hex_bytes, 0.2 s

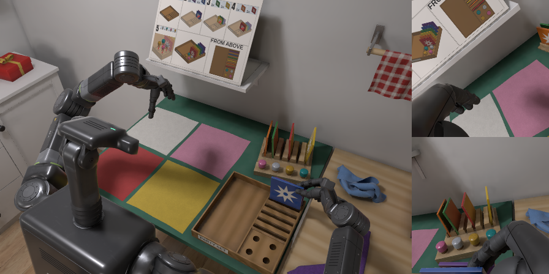R 277 815 648, -64 59 50, 61 -1 79, 2, tips 15 36 124, 24 53 126, 6 54 125, -10 43 56, -22 42 51. L -167 643 875, 0 100 0, -51 0 -86, 96, tips 15 12 123, 21 -106 124, 4 -106 125, -13 -107 122, -28 -104 102. Base. Camera 956, -2 67 74, 100 3 0

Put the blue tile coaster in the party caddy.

7F4804804800800800FFF800800800800800800800800800800800800800800800800800800800800800000800800800800800800800800800800800800800800800800800800
